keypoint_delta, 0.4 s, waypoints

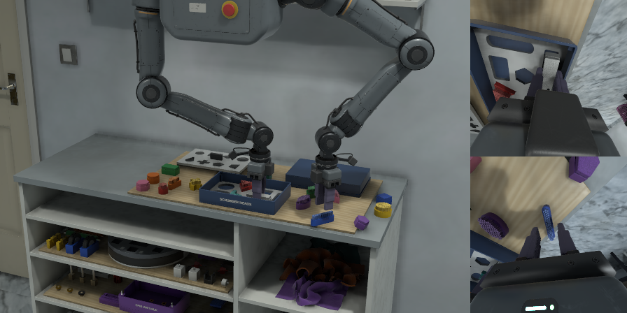R 282 852 1911, 0 100 0, 48 0 -87, 36. L 83 870 2017, 0 100 1, -38 0 -93, 25. Base. Camera 928, 0 34 94, 100 -1 0

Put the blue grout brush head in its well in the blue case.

R497523498500500499501500499 L501505501509500522491500477
